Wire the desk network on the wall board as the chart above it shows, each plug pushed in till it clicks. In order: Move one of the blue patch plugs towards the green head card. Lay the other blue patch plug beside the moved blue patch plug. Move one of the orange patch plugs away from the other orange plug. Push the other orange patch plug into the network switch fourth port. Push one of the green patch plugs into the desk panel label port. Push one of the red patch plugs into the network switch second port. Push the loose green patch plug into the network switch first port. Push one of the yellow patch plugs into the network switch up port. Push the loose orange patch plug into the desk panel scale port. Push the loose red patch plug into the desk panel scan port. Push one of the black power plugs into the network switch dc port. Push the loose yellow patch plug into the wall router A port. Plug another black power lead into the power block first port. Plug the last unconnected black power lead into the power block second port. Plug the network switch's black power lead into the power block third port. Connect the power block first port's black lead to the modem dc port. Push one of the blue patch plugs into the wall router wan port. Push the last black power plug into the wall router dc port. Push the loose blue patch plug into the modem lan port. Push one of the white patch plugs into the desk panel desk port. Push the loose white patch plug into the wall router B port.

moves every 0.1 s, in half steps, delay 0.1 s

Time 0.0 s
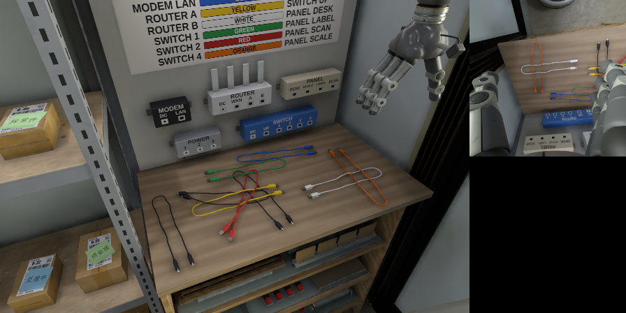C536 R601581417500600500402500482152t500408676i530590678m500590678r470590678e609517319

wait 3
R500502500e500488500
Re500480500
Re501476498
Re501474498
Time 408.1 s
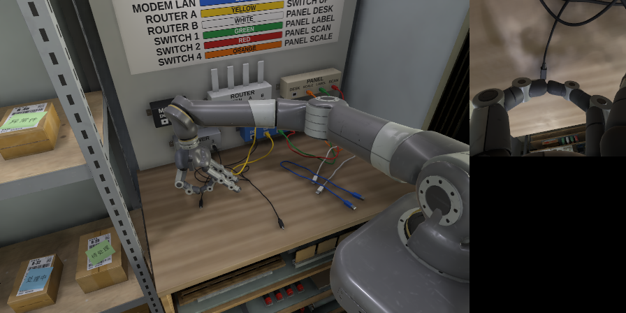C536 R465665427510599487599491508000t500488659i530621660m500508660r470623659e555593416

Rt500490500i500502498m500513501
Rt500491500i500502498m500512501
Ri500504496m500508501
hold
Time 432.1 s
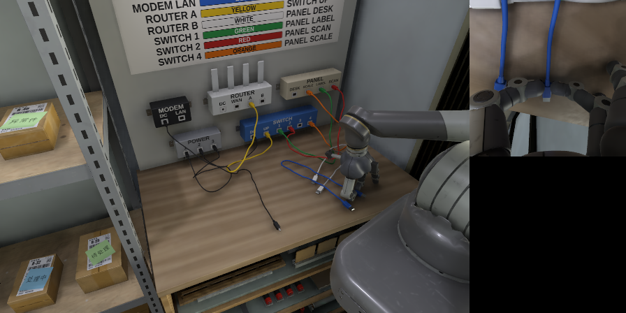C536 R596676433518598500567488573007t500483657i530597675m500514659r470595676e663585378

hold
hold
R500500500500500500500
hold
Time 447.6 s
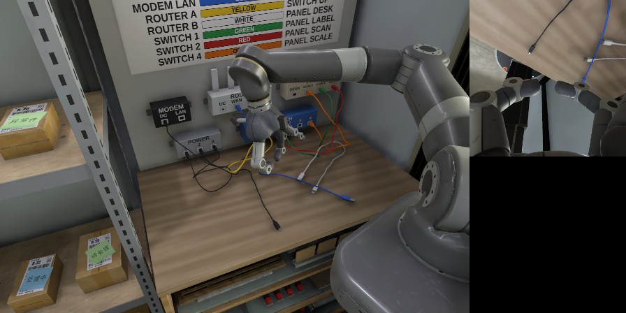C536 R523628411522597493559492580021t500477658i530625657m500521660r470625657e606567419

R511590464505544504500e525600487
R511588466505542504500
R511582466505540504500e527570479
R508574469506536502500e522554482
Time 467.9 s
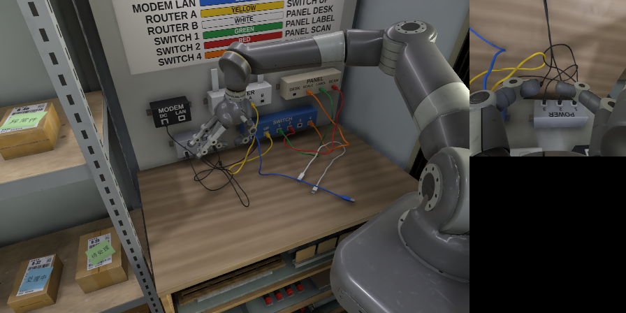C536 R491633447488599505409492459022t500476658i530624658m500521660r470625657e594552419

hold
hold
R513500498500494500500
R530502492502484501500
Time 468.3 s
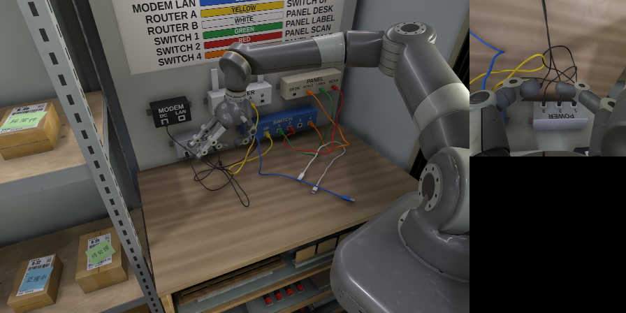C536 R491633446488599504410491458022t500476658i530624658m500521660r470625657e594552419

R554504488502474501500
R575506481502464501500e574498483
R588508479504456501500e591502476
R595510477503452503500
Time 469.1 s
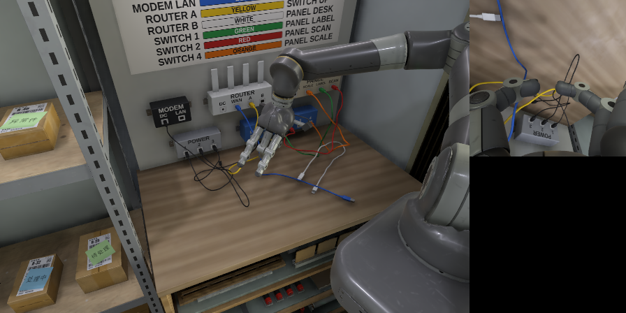C536 R524636439484599500447492416022t500476658i530624658m500521660r470625657e626550409

R518502495500492500500
hold
hold
R485504502499506497500
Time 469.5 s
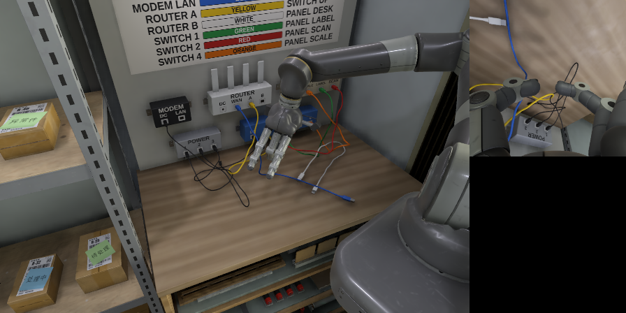C536 R527636438483599500452492413022t500476658i530624658m500521660r470625657e631551406

R466510502499512497500
R441518502497522495500
R422524503498530493500e420514540
R413526502498532493500e412520540
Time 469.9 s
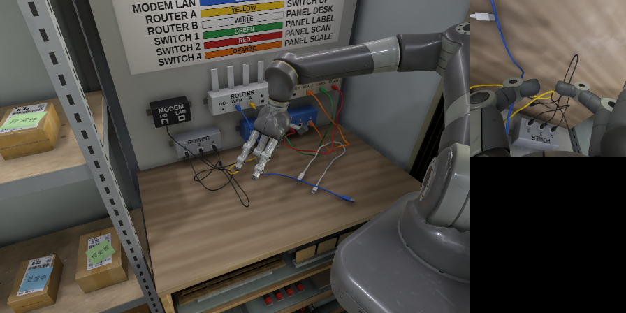C536 R518639438486599500441492420022t500476658i530624658m500521660r470625657e623552411

R411526502497532495500e410524535
R413526504497532495500
R420530502497530497500
R437536501499524497500
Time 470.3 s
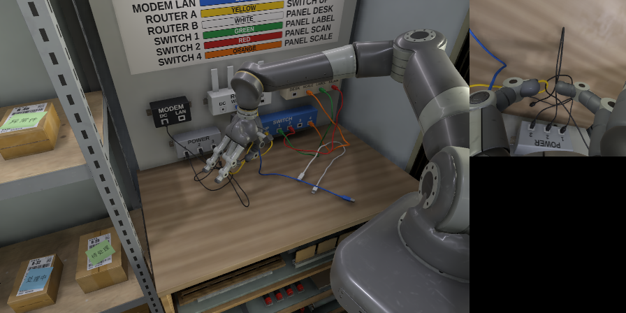C536 R498645439491600500423493437022t500476658i530624658m500521660r470625657e602556419

R460542502501516498500
R481546500e479532506
R496546499e494534505
R502538501499500502500e503530503
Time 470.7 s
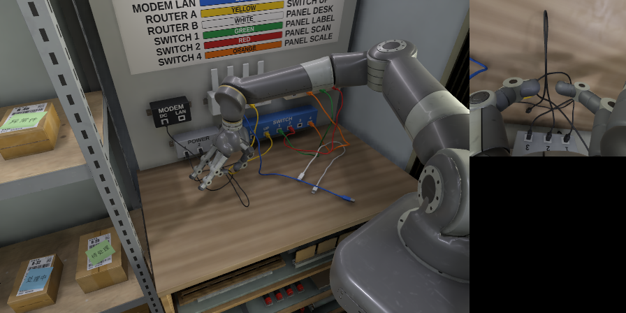C536 R490655439493600500416494445022t500476658i530624658m500521660r470625657e590562421

R500526500
R500518500
R500512500
hold
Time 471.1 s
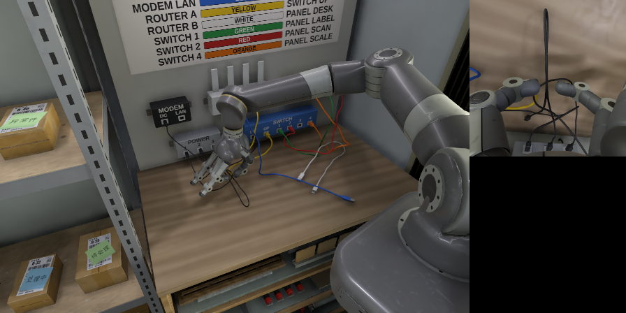C536 R490661439492600500416493446022t500476658i530624658m500521660r470625657e590567422

hold
hold
Rt500507500m500495500
hold
Rm500495500
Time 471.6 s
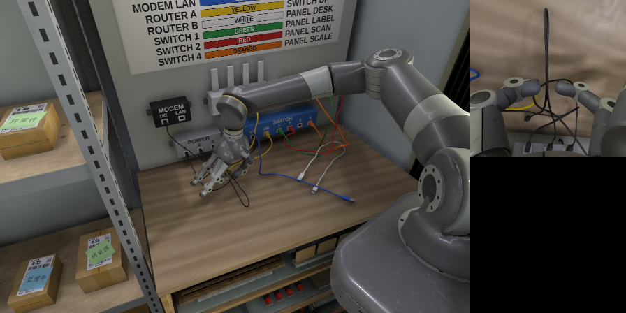C536 R490661439492600500416493445017t500479658i530624658m500519660r470625657e590567422

Rt500504500m500495500
Rt500503500m500495500
Rt500503500m500495500
Rt500504499m500495500
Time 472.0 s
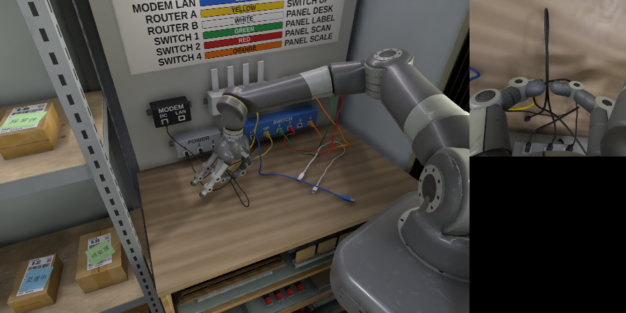C536 R490661439492600500416493445006t500484658i530624658m500513660r470625657e590567422

Rt500504499m500495500
Rt500504500m500495500
Rt500505500m500495500
Rt500505499m500494499
Rt500502498m500496498
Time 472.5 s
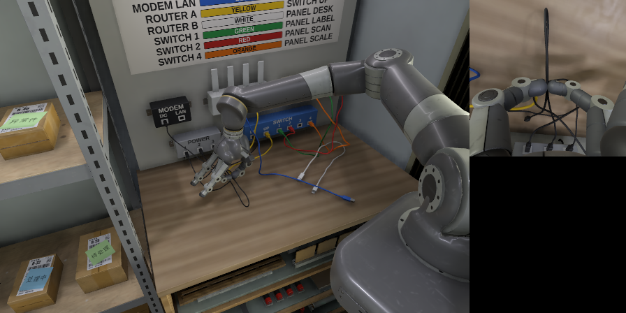C536 R490661439492600500416493445000t500488660i530624658m500509661r470625657e590567422

Rt500505496i500498501m500492495r500497502
Rt500508494i500494505m500488492r500493506
Rt500509494i500491507m500487492r500493506
Rt500508495i500493506r500492506
Ri500495504m500489494r500492506
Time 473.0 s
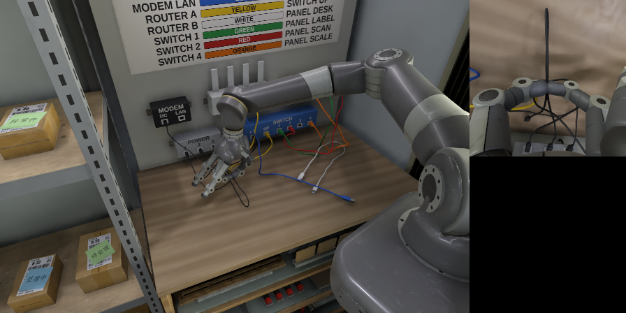C536 R490661439492600500416493445000t500489658i530615665m500507659r470619662e590567422

Ri500497502r500492506
R500496500r500492505
R500490500i500498501r500492505
R503478499r500493504
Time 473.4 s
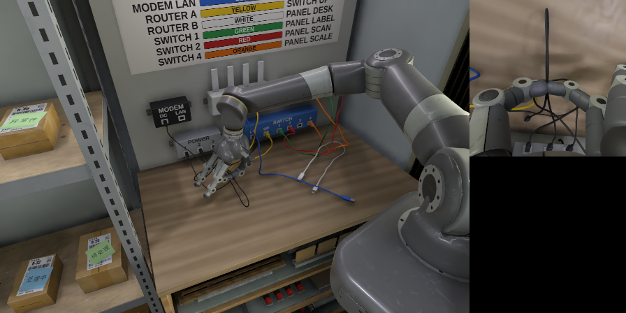C536 R490661439492600500416493445000t500489658i530608671m500507659r470610669e590567422

R503466497502502501500r500493504
R507454492502506501500r500494503
R513442485504510501500r500495502e525468493
R519436481505512504500r500496502e532466491
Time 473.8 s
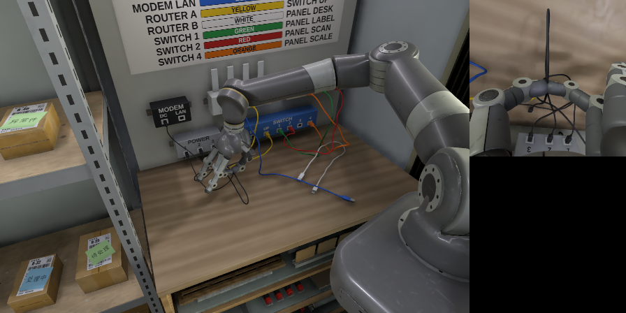C536 R491654438492600501415493447000t500489658i530603673m500507659r470601674e592562421

R522434477505514504500r500496502e537464489
R524434476504516501500r500496502e533462487
R522434476504516501500r500497501e529460486
R517444478504514501500e525464487
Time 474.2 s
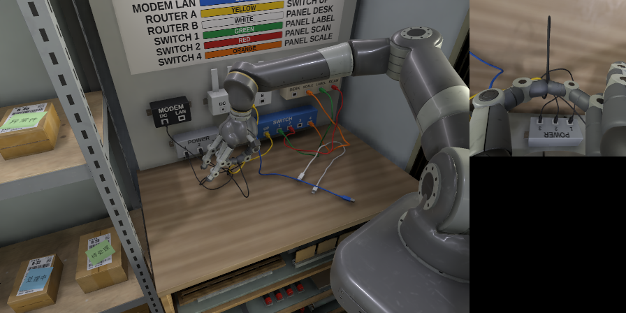C536 R496639433490599506410493457000t500489658i530603673m500507659r470596676e600554418

R516460484504510501500e518474489
R509476492502506501500e511484493
Re501494498
R498498499
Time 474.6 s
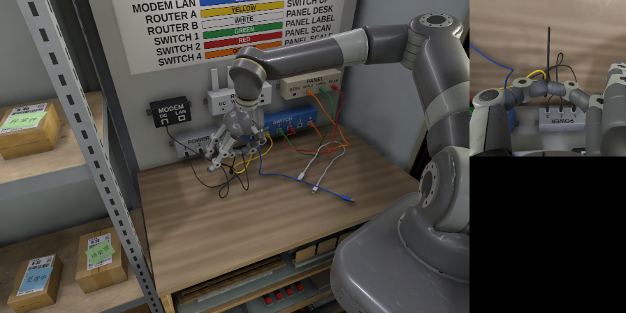C536 R499629430489599510407493464000t500489658i530603673m500507659r470594676e604548416

hold
hold
hold
R502492501
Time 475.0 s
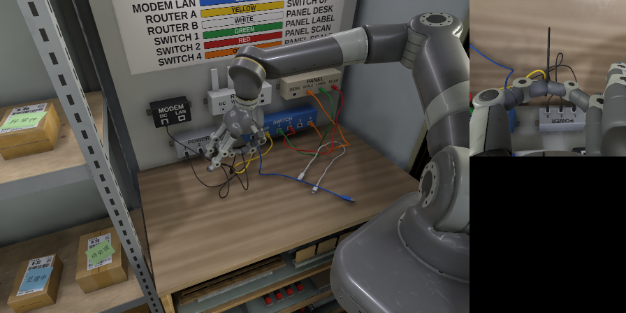C536 R499629430489599510407493464000t500489658i530603673m500507659r470594676e604548416

R502482501
R503470499
R505460497
R506454494e507480492
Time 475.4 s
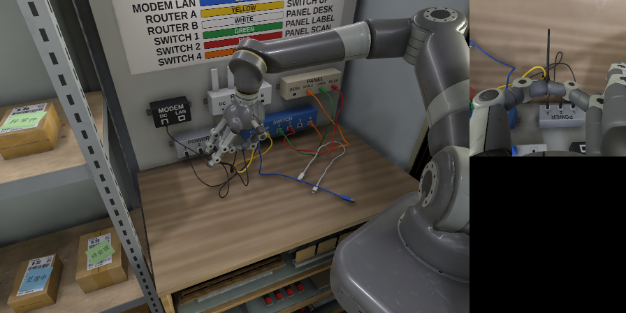C536 R499624430489599510407493464000t500489658i530603673m500507659r470594676e605545415

R508456488e511482491
R512468476500502500500e511484491
R513482464500504500500
R515496452500506500500
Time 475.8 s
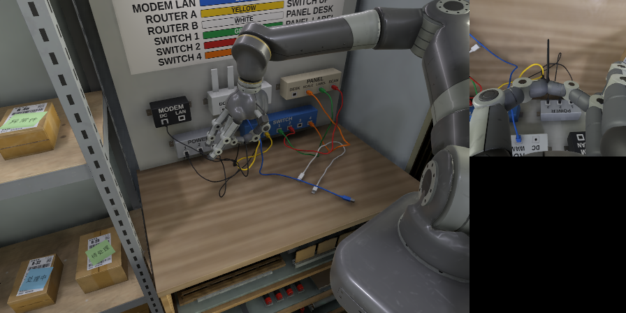C536 R502616426489599510407493465000t500489658i530603673m500507659r470594676e607541413

R515504446500508500500
R513512445500510500500e509504499
R508520448500510500500e501512504
R503526451498512499500
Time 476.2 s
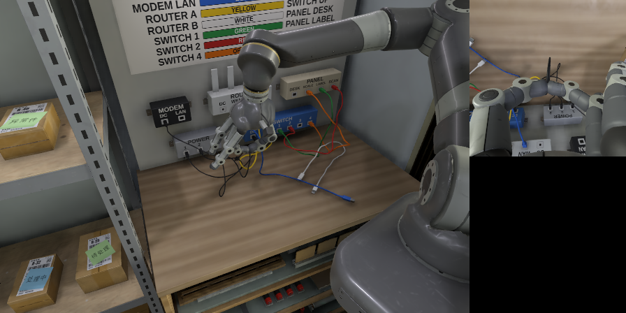C536 R505618414489599512404493471000t500489658i530603673m500507659r470594676e610540412

R498530453498512499500
R495530456498512499500
R497526461500510500500
R498520472500506500500
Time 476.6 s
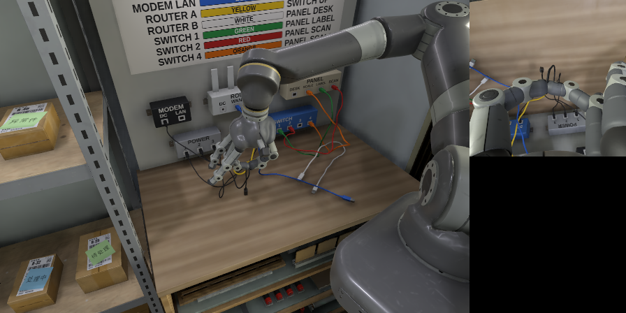C536 R504624404491599512402493481000t500489658i530603673m500507659r470594676e607542414

R499512483500504500500
R500504494
R501500498
hold
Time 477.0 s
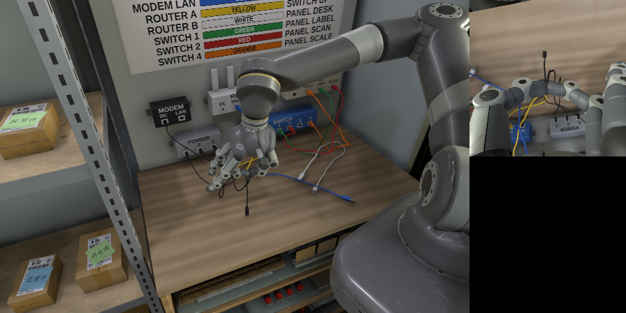C536 R504626401491599513402493483000t500489658i530603673m500507659r470594676e605543414

R500500500
hold
hold
hold
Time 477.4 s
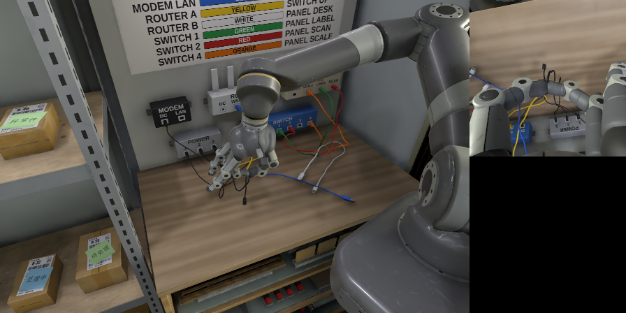C536 R504626401491599513402493483000t500489658i530603673m500507659r470594676e605543414

hold
hold
hold
hold
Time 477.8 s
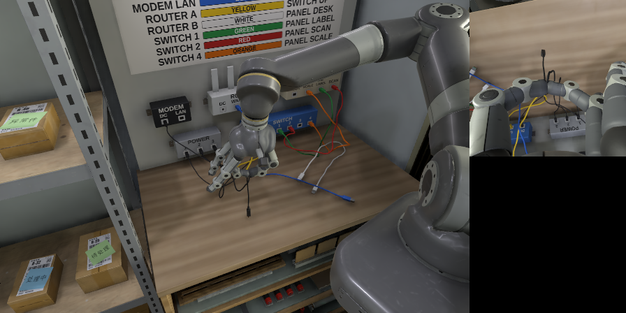C536 R504626401491599513402493483000t500489658i530603673m500507659r470594676e605543414

hold
hold
hold
hold
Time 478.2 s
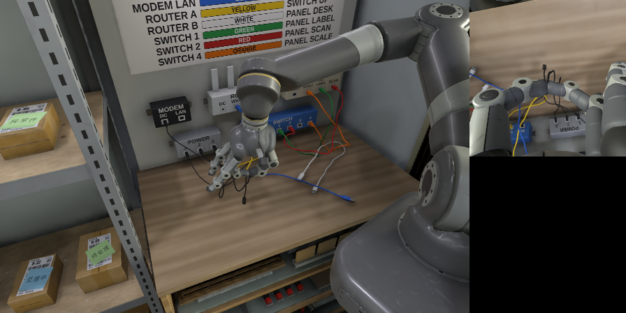C536 R504626401491599513402493483000t500489658i530603673m500507659r470594676e605543414

hold
hold
hold
hold
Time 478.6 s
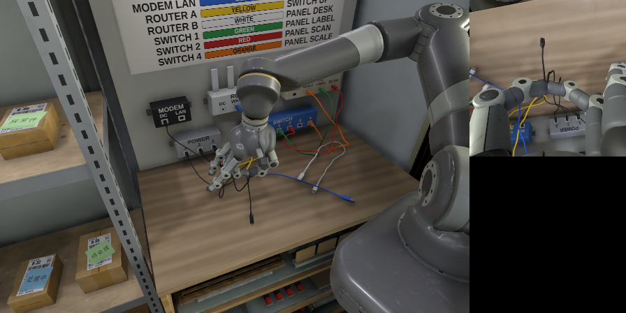C536 R504626401491599513402493483000t500489658i530603673m500507659r470594676e605543414

hold
hold
hold
hold
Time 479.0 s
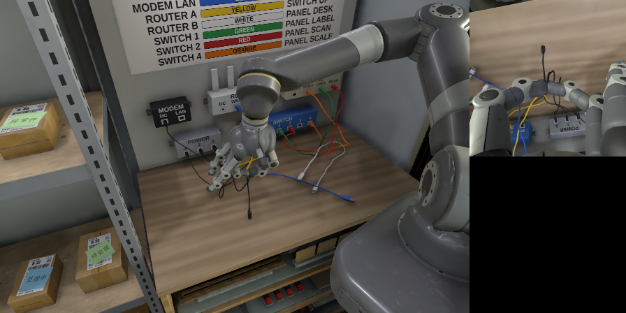C536 R504626401491599513402493483000t500489658i530603673m500507659r470594676e605543414

hold
hold
hold
hold
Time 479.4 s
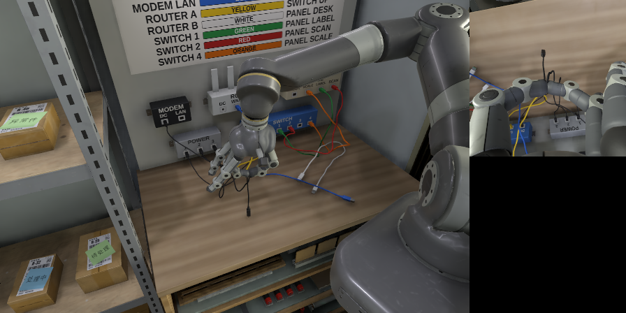C536 R504626401491599513402493483000t500489658i530603673m500507659r470594676e605543414

hold
hold
hold
hold
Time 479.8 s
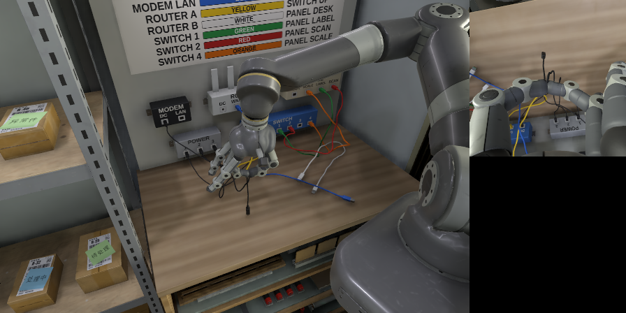C536 R504626401491599513402493483000t500489658i530603673m500507659r470594676e605543414

hold
hold
hold
hold
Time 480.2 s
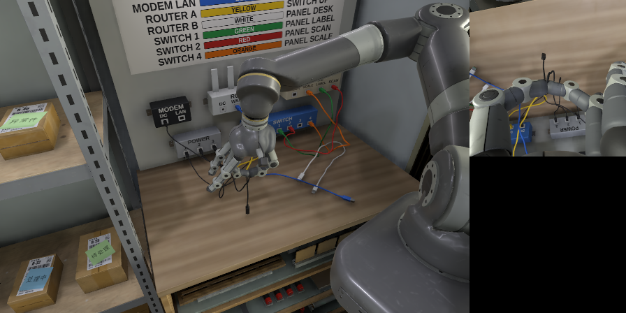C536 R504626401491599513402493483000t500489658i530603673m500507659r470594676e605543414

hold
hold
hold
hold
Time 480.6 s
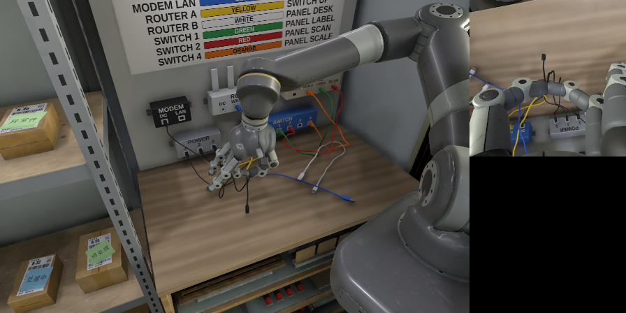C536 R504626401491599513402493483000t500489658i530603673m500507659r470594676e605543414

hold
R502506501497506501500e503514503
R503514503497510501500e505520506
R507522504497516501500
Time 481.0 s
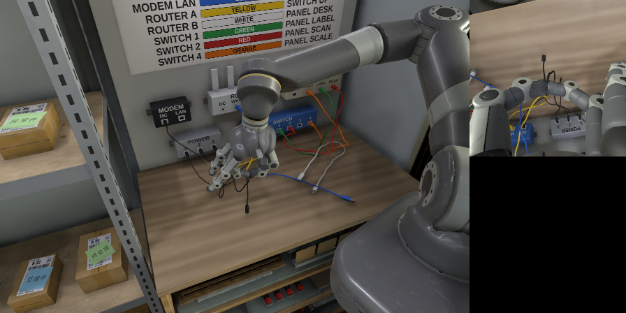C536 R504627401491599512401493486000t500489658i530603673m500507659r470594676e606544415

R507532504495524503500
R505538504494528505500
R500542500494530505500
R491544495497532501500e483538514
